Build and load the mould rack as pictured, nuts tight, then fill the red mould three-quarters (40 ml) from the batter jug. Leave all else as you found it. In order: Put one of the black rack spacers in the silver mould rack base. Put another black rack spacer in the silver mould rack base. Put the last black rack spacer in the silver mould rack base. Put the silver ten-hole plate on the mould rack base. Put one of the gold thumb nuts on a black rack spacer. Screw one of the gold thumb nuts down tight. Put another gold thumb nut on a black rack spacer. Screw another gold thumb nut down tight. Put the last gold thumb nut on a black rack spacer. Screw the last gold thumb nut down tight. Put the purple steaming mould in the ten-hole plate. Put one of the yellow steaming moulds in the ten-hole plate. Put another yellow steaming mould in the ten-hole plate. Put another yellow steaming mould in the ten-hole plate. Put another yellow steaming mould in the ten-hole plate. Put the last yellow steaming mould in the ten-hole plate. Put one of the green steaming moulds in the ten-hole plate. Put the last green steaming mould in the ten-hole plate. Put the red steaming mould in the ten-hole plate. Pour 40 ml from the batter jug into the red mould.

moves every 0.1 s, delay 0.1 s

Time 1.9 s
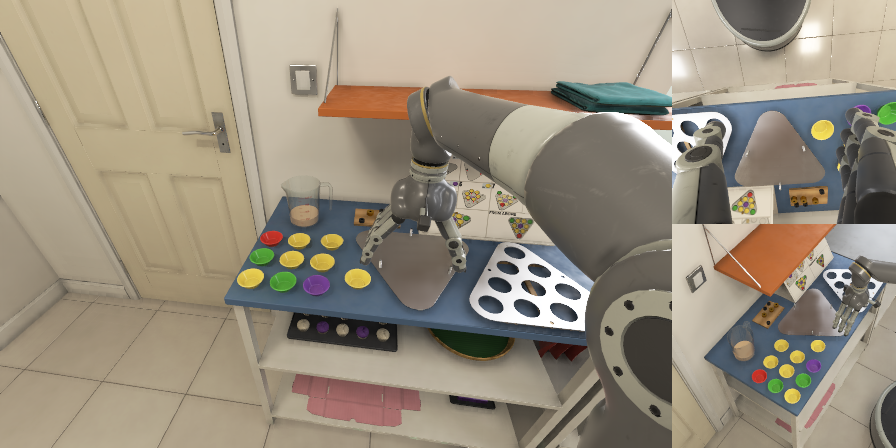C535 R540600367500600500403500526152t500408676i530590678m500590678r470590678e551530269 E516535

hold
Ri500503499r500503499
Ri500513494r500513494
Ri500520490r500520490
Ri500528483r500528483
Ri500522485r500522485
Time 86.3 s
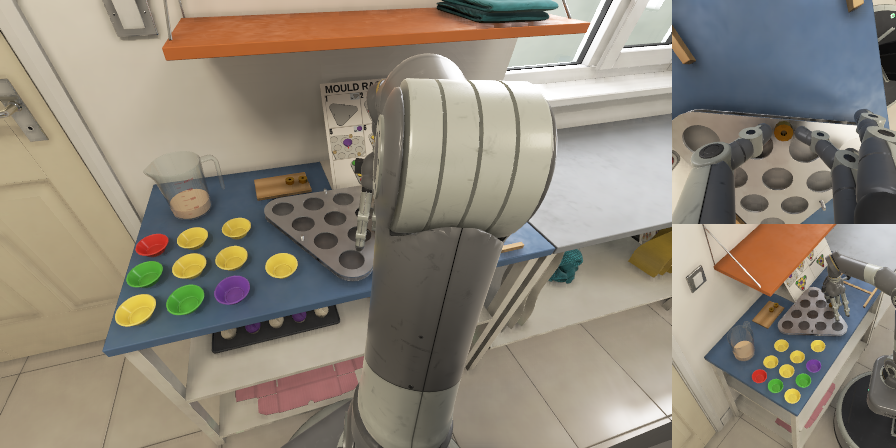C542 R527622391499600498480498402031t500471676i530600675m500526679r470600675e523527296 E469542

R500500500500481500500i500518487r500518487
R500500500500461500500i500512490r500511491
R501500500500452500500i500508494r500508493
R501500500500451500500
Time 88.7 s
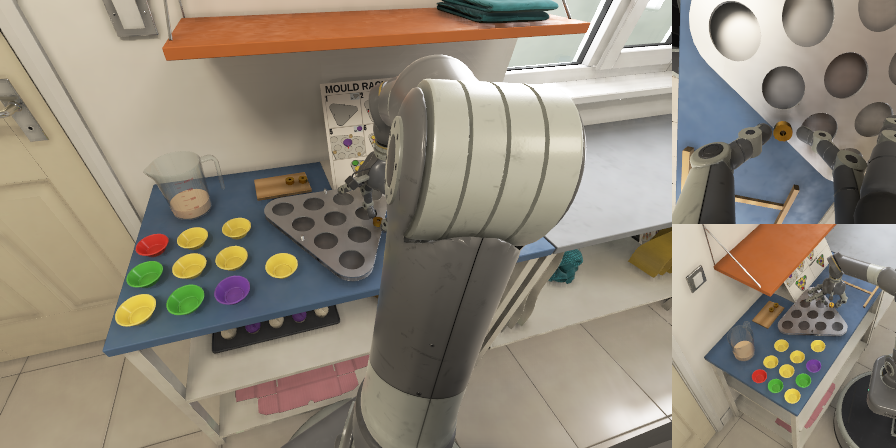C542 R527622391498600502433498574033t500471676i530625657m500527679r470624657e525527294 E469542

R500500500499453500500
R501500500499453500500
R500500500500453500500
R500499499500453500500
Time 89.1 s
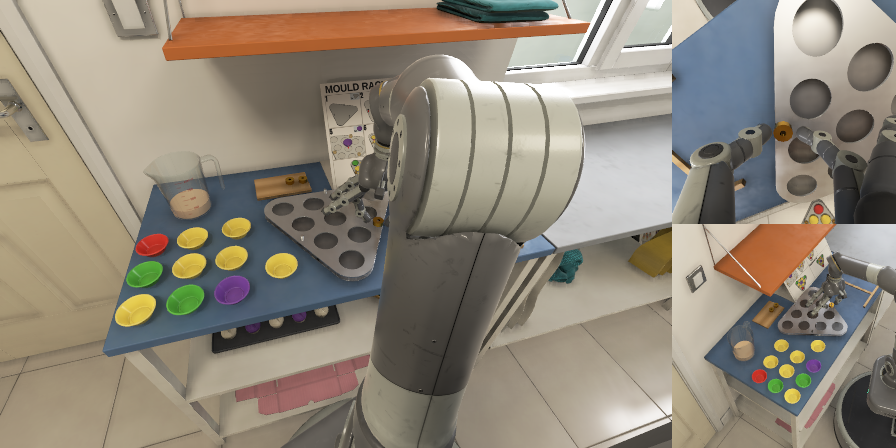C542 R527622391498600500401498510033t500471676i530625657m500527679r470624657e526527295 E469542

R500500500500454500500
R500500500500454500500
R500500500500464500500t500505500m500494500
R500501500500483500500
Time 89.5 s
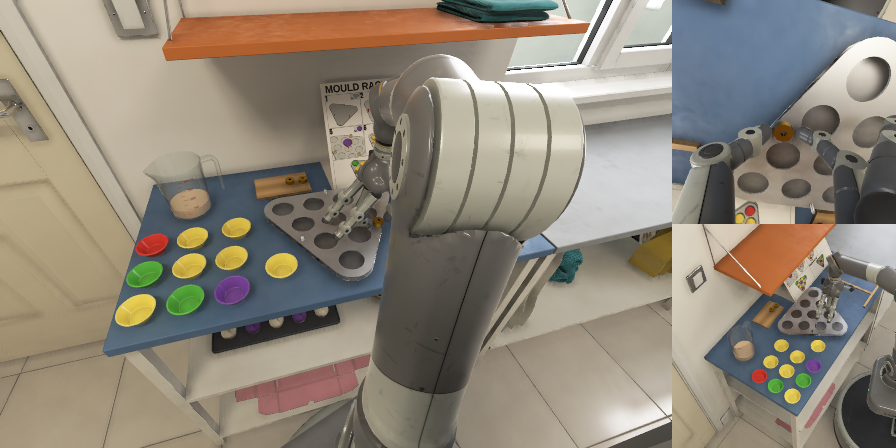C542 R527622391498600499414498450033t500471676i530625657m500527679r470624657e526527296 E469542

Rt500505500m500494500
Rt500503499m500496498r500500501
R500500500500512500500t500505498i500497502m500492497r500496504
R500500500500531500500t500507497i500493506m500488495r500493506
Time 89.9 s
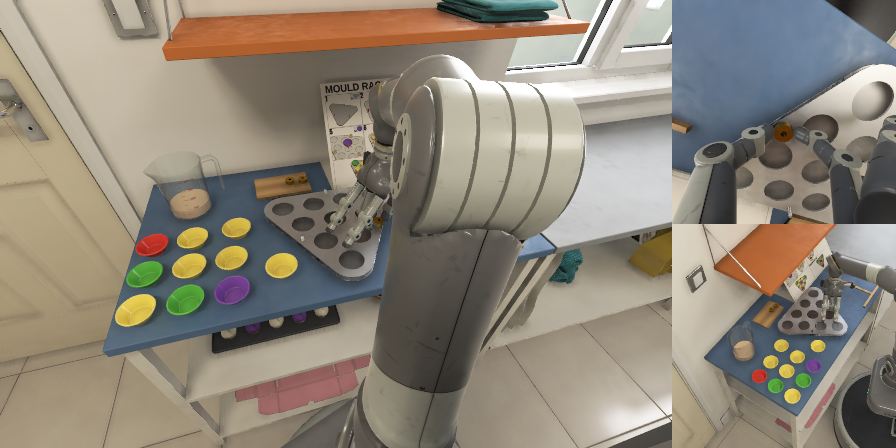C542 R527622391498600499421498439024t500475676i530625657m500522678r470625657e526527296 E469542

R499499500500543500500t500507498i500492506r500493506
R500499500500547500500t500507498i500492506r500492506
R500499500500547500500i500492506r500492506
R500499500500547500500i500492505r500492506
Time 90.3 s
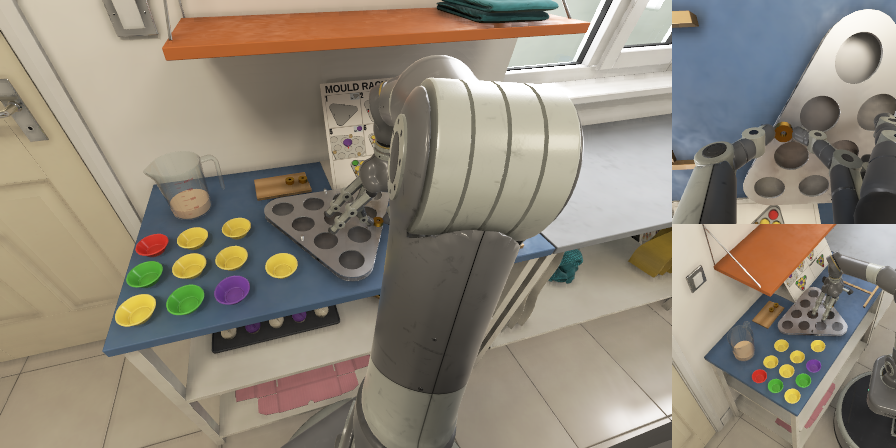C542 R527622391498600500401498490021t500476676i530616664m500521678r470617663e526527296 E469542

R500499500500547500500i500492505r500492505
R500499500500547500500i500492505r500492505
R500499500500547500500i500492505m500489497r500492505
R500499500500547500500i500492505r500492505
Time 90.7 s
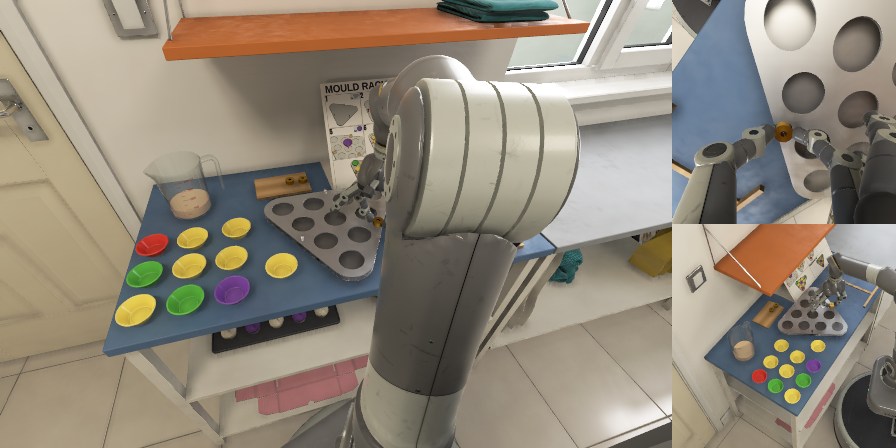C542 R527622391499600501425498566021t500476676i530606671m500521678r470606671e525527295 E469542

R500499500501547500500i500492504
R500499500501547500500
R500499500500547500500
R500500500500547500500i500497501
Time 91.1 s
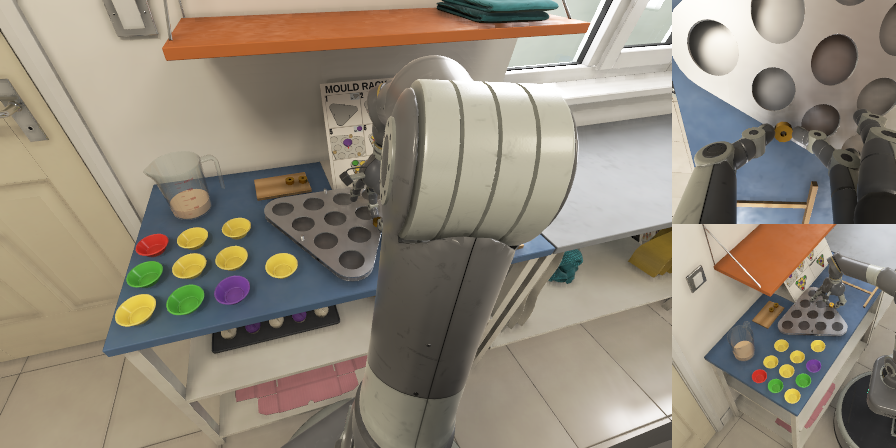C542 R527622391500600502479498598021t500476676i530598675m500521678r470600675e524526294 E469542

R500499500500547500500
R500499500500547500500
R500500500500547500500
R500499500500547500500e503500501
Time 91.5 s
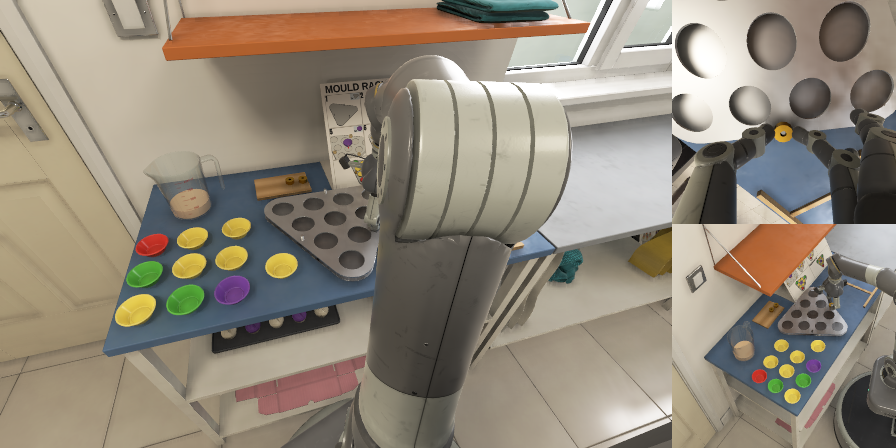C542 R528622391501600502549498587021t500476676i530595676m500520678r470599675e523527294 E469542

R500499500500547500500
R500499500500547500500
R500499500500546500500
R500499500501547500500
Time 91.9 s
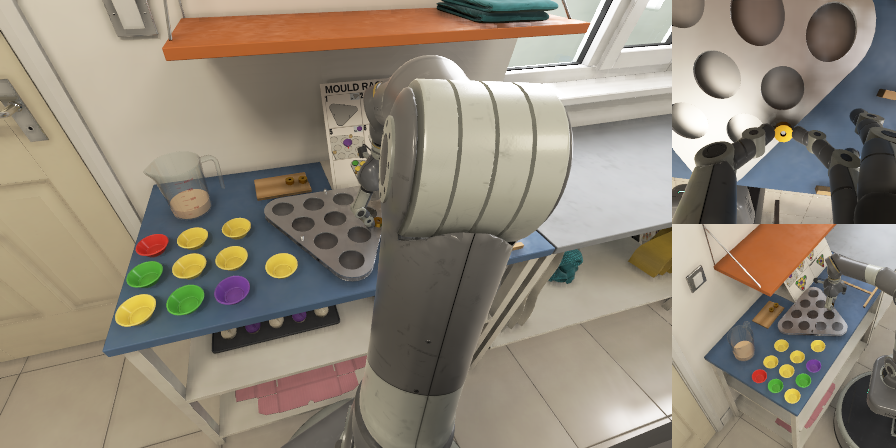C542 R528622391502600500597498524021t500476676i530595676m500520678r470599675e524527296 E469542

R500499500501548500500
R500499500500548500500
R500500500500549500500
R500499500500549500500
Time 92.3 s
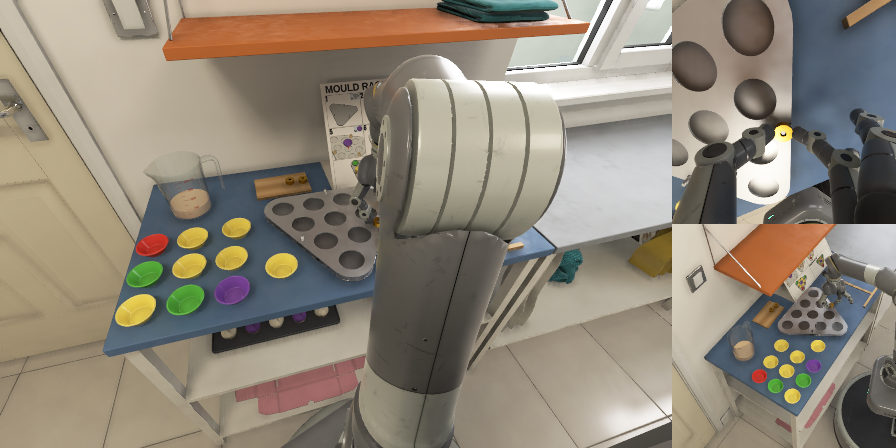C542 R528622391502600499592498461021t500476676i530595676m500520678r470599675e523527296 E469542

R500499500500549500500
R500499500500550500500
R500499500500550500500
R500499500500549500500
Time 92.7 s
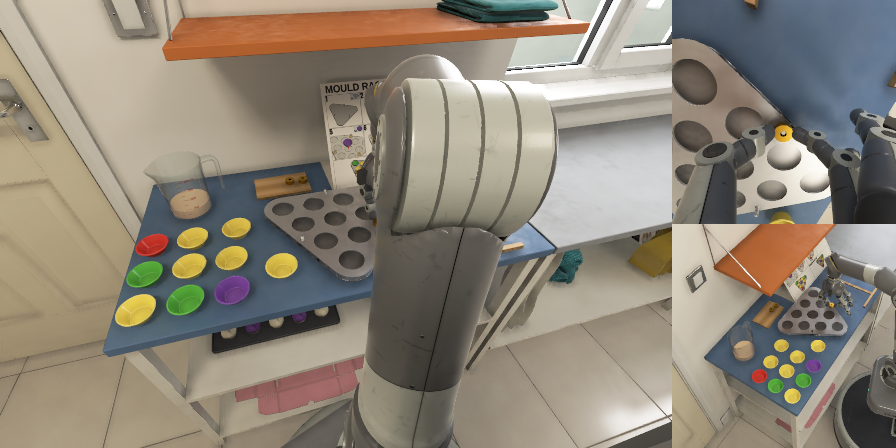C542 R528622390501600498540498408021t500476676i530595676m500520678r470599675e523527297 E469542

R500499500500544500500t500506498m500493497
R500499500500526500500t500502499m500498499
R500498500t500499500m500501500
Rt500497500m500502500
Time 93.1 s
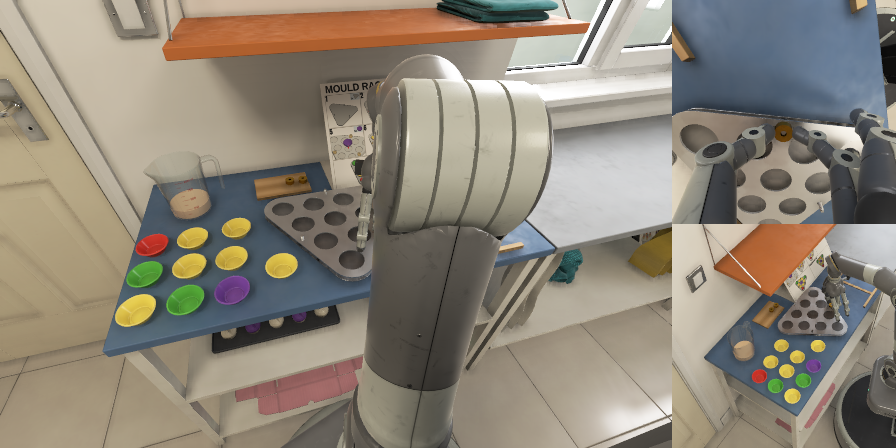C542 R527622391499600498479498402023t500475676i530595676m500522678r470599675e522527297 E469542

Rt500496500m500503500
Rt500496500m500504500
Ri500505497m500504500r500505497
R500500500500498500500t500499500i500516492r500514491
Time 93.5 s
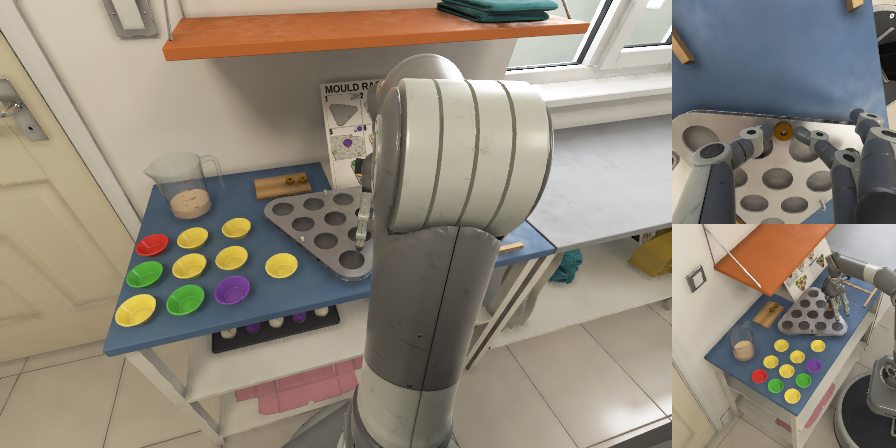C542 R527622391499600498480498402030t500472676i530595676m500525678r470599675e522527297 E469542

R500500500500481500500i500517491r500515491
R500501500500461500500i500520487r500515490
R500501500500452500500i500515489r500513490
R500500500500451500500i500512491
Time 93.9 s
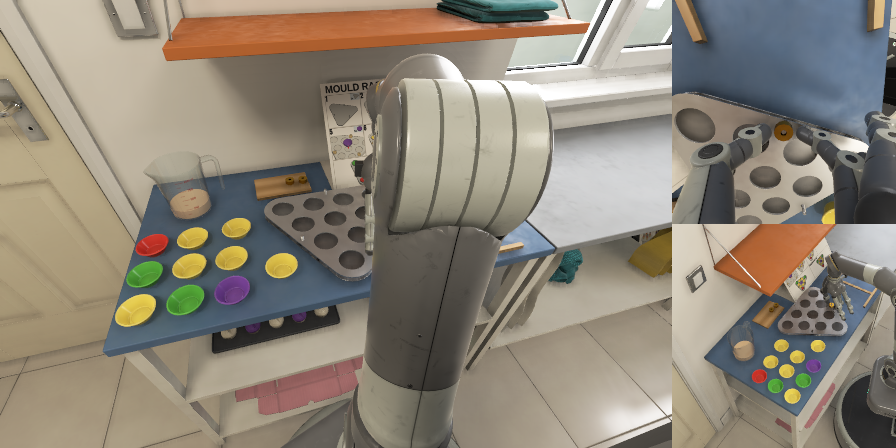C542 R527622391500600498519498402033t500471676i530615665m500527678r470617664e522527297 E469542

R500499500500451500500r500505495
R500500500500451500500i500503497r500504496
R500500500500451500500i500501499r500504496
R500500500500451500500i500501499
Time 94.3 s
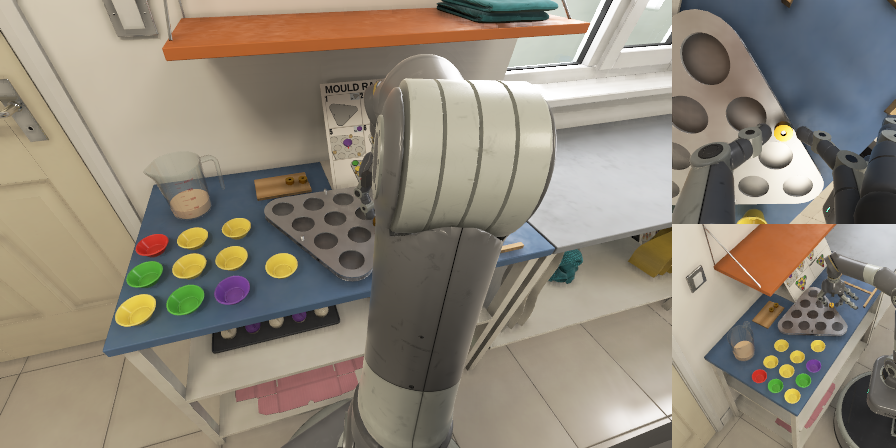C542 R528622391502600498582498442033t500471676i530623658m500527678r470620661e523527296 E469542

R500499500500451500500i500504497
R500500500500451500500i500503497
R500500500500451500500i500501499
R500500500500452501500e505500498
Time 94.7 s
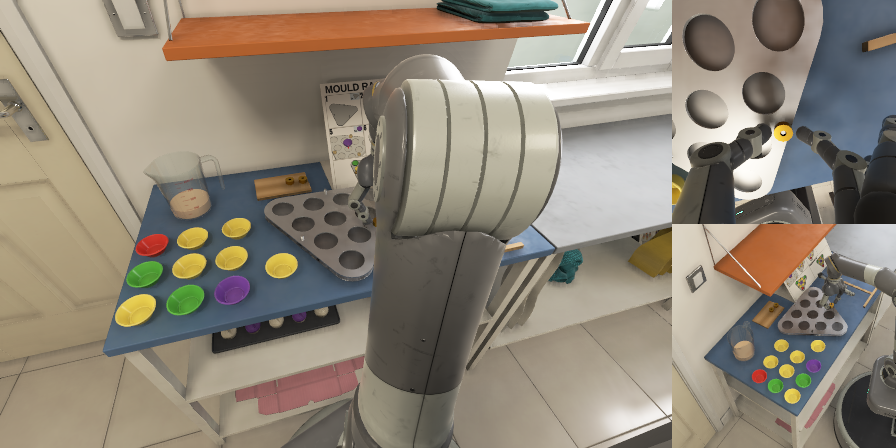C542 R528622391502600500599498514033t500471676i530625657m500527678r470621661e523527295 E469542

R500500500500453501500
R501500500500454500500
R499500500500454500500
R500500500500453500500
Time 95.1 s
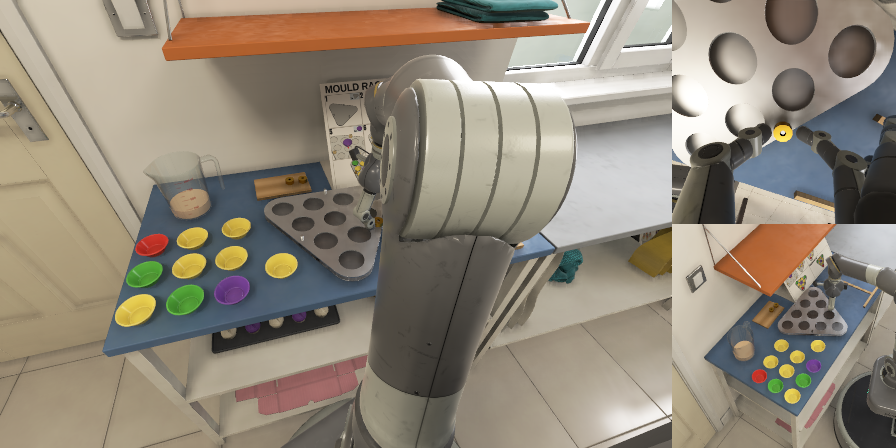C542 R527622391501600502571498570033t500471676i530625657m500527678r470621661e524527295 E469542

R500500500500453500500
R499500500500453500500
R500500500500453500500
R501500500500454500500
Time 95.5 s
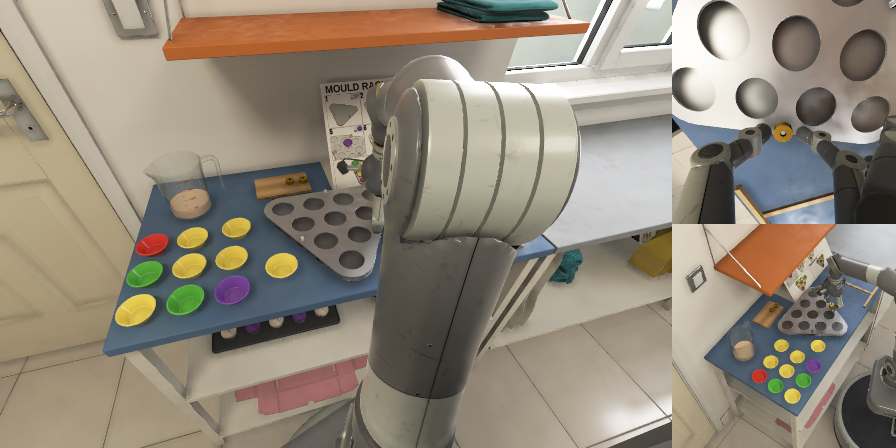C542 R527622391500600502497498600033t500471676i530624657m500527678r470621661e524527294 E469542

R500500500500454500500
R500500500500453500500
R500500500500453499500
R500500500500453499500
